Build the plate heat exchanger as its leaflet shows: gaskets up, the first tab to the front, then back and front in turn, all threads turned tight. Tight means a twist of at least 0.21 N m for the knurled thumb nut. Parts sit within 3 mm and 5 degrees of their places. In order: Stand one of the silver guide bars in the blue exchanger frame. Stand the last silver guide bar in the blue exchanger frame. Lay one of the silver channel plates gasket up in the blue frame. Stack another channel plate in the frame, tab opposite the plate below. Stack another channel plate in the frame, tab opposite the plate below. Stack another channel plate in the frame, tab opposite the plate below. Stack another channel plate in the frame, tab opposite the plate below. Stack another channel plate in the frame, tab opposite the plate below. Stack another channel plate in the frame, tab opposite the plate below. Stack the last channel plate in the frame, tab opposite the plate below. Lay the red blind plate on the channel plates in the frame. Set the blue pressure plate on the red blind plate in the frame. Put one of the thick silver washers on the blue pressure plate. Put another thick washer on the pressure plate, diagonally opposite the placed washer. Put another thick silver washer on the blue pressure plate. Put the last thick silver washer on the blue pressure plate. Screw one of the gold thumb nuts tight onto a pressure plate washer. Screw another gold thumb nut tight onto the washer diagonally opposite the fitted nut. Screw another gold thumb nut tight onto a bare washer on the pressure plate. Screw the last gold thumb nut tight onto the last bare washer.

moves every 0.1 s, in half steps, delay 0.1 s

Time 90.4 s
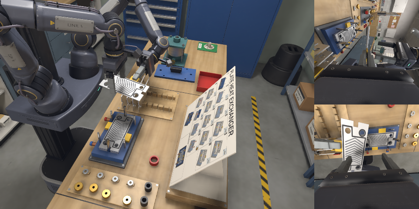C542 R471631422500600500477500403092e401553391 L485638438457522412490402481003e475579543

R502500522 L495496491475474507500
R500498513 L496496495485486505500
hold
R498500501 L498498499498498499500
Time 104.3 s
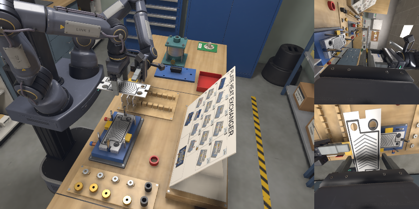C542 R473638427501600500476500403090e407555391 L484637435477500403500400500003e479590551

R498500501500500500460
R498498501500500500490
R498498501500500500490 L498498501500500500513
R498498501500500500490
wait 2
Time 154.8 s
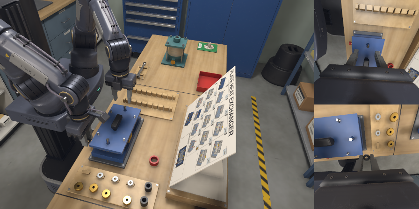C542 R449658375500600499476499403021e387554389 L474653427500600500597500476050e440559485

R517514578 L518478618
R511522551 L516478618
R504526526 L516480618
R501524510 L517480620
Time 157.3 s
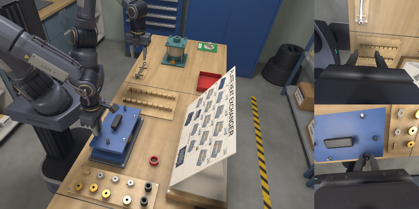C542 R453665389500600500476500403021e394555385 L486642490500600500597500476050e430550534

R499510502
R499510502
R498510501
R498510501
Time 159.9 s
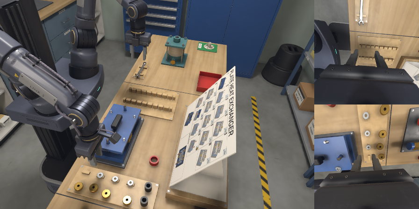C542 R459666356500600500476500403031e397560377 L486642490500600500597500477050e430550534

R501558498
R499536502
hold
R499502502500500500500
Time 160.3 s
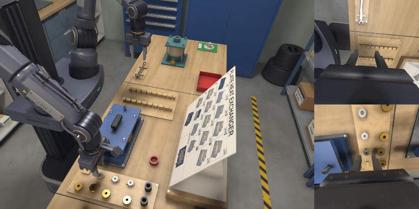C542 R459677355500600500476500403031e403565371 L486642490500600500597500476050e430550534

hold
hold
R501506502
R501518502
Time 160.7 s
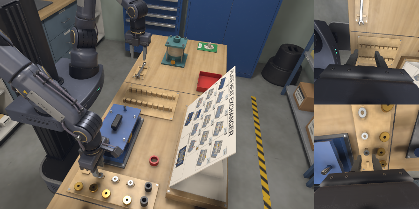C542 R459678355500600500476500403031e404565371 L486642490500600500597500476050e430550534

R501532502
R498538501
R498530501
R498518501
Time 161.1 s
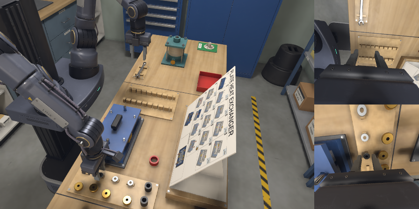C542 R459684355500600500476500403031e407568369 L486642490500600500597500476050e430550534

R499508502
R499502502500500500469
hold
hold
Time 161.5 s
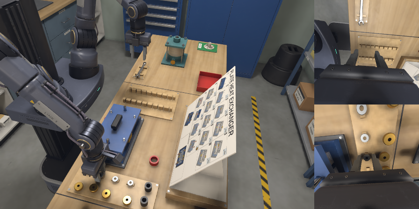C542 R459686355500600500476500403031e408569368 L486642490500600500597500476050e430550534

hold
hold
hold
R498494501
R498476501
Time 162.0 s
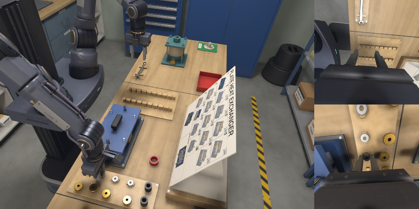C542 R459686355500600500476500403021e408569368 L486642490500600500597500476050e430550534

R499450502
R499418502
R501394504
R505398517
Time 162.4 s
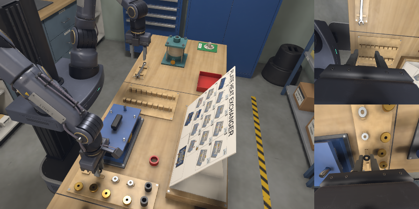C542 R459673355500600500476500403021e401562374 L486642490500600500597500476050e430550534

R513418538
R526448567
R537476589498500501500
R543492604
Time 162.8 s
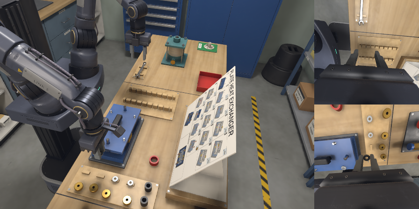C542 R463659362500600500476500403021e398559379 L486642490500600500597500476050e430550534

R545498610e535508498
R545500610
R546500612
R548498613
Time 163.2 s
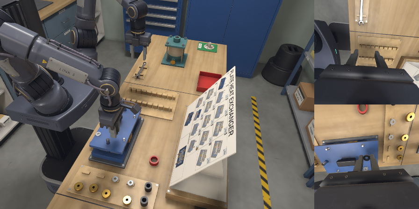C542 R473658385500600499476499403021e405560380 L486642490500600500597500476050e430550534

R545498610
R540504599
R531510578
R520520553
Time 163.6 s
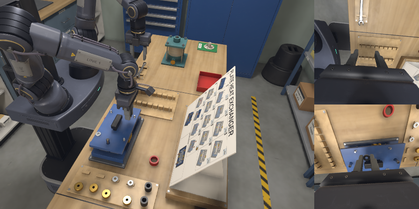C542 R484659409500600499476499403021e422563384 L486642490500600500597500476050e430550534

R509526524
R502524508
R499516502
R498508501
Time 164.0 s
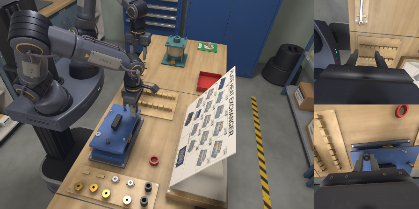C542 R486663414500600499476499403021e426565385 L486642490500600500597500476050e430550534

hold
hold
hold
R498500499
R498504499
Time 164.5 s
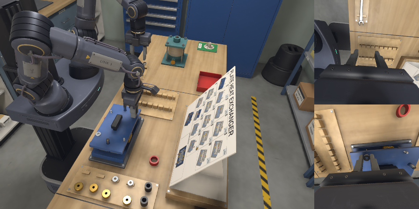C542 R486665414500600500476500403021e426565385 L486642490500600500597500477050e430550534

R498508501
R498510501
R498510501
R498510501
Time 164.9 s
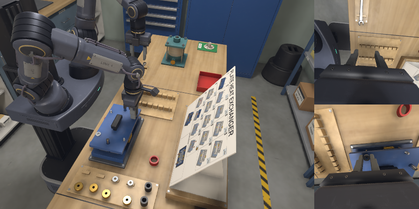C542 R486667414500600500476500403021e427566385 L486642490500600500597500476050e430550534

R498510501
R498508501
hold
hold
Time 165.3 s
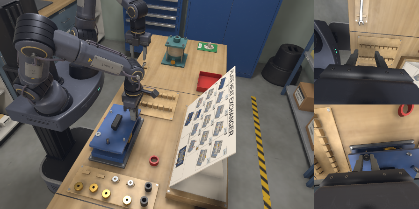C542 R486669414500600500476499403021e428566384 L486642490500600500597500476050e430550534

hold
hold
R498498501499500498510
hold
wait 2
